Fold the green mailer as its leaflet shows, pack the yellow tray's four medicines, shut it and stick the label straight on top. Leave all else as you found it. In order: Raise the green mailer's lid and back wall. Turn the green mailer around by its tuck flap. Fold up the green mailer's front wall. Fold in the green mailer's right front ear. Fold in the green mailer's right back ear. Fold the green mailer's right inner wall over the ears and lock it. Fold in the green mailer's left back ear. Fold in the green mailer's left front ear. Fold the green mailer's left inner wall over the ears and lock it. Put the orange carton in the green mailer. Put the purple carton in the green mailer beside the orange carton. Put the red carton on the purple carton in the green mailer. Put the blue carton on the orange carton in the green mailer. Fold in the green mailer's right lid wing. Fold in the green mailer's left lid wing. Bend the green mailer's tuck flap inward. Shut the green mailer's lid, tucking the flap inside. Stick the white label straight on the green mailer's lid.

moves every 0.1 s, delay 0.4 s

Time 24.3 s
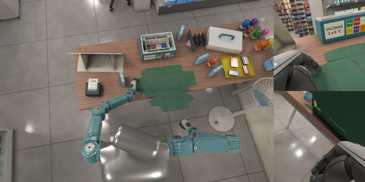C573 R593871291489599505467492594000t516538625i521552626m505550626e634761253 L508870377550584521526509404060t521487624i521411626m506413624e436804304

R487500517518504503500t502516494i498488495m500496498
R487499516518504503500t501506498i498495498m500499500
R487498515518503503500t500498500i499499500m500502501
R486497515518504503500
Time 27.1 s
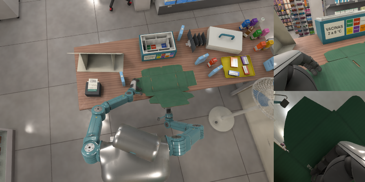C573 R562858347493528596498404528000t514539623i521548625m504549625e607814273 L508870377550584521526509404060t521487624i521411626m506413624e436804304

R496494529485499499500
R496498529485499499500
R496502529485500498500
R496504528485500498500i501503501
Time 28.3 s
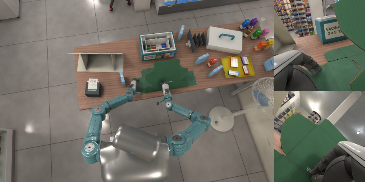C573 R558853375495574567494433574000t514538623i522547624m504549625e613800286 L508870377550584521526509404060t521487624i521411626m506413624e436804304

R499510514494500499500
R499511513495500499500
R500511511
R500511509498500500500
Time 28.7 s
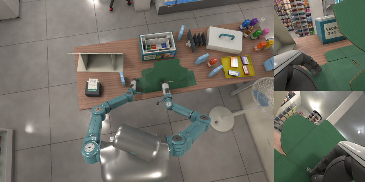C573 R558854375495575566494434575000t514538623i522547625m504549625e613800286 L508870377550584521526509404060t521487624i521411626m506413624e436804304

R500513508t501509498i500499499m501498499
R499515508498500500500t503523491i498489494m501493497
R499516508t506534482i497480488m501489494
R499517507497500499500t506533481i496480487m501489493
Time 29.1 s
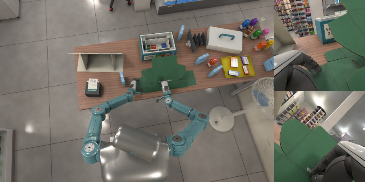C573 R557856380495579561494439579000t514538623i522547624m504549624e610800289 L508870377550584521526509404060t522487624i521411626m506413624e437804304

R499518507t506528485i497483490m501490494
R501520507t507527485 L500516498
Rt508528485i498483490
Rt507524488i498484491m503489495
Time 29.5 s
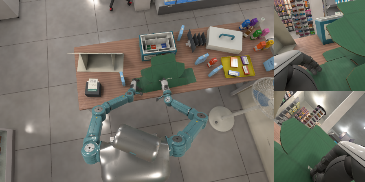C573 R557858382495579561494439579000t513543622i522545624m504548624e609801290 L508870377550584522526510404060t523487624i521411626m506411624e437804304

Ri498483491
Rt507520490i498486493m502490496
Rt505516492i498488494m500490496
Rt505512495i499492496m501492497
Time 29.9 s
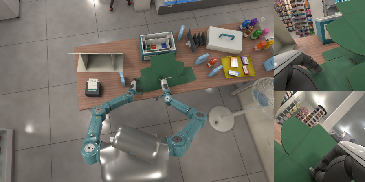C573 R557858384495580560494439579000t511547620i520544623m502549624e607801292 L508870377550584522526510404062t523487624i521411626m506410624e437805304

Rt505506498i499495498m503495499
Rt504504499i499497499
Rt503502500i497499500m500496499
Rt503499501i499500500m500496499
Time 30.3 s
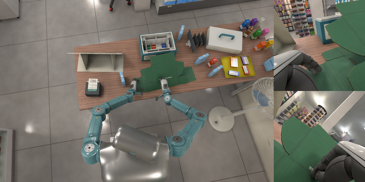C573 R557859384496580560493439579000t512547621i521544623m502549624e607801292 L508870377550584522526510404062t523488624i521411626m506410624e437805304

hold
hold
hold
hold
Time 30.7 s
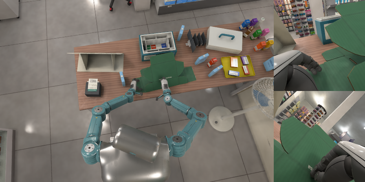C573 R557859384496580560494439579000t512546622i521545624m504551625e607801292 L508870377550584522526510404062t523488624i521411626m506410624e437805304

hold
hold
hold
hold
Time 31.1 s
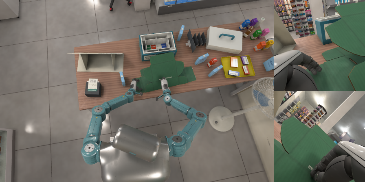C573 R557859384496580560493439579000t512546622i521545624m504551625e607801292 L508870377550584522526510404062t523488624i521411626m506410624e437805304

hold
hold
hold
hold
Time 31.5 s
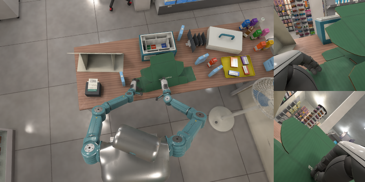C573 R557859384496580560493440579000t512546622i521545624m504551625e607802292 L508870377550584522526510404062t523488624i521411626m506410624e437805304

hold
hold
hold
hold
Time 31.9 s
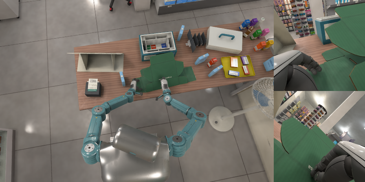C573 R557859384496580560493440579000t512546622i521545624m504551625e607802292 L508870377550584522526510404062t523488624i521411626m506410624e437805304

hold
hold
hold
Rt504500500
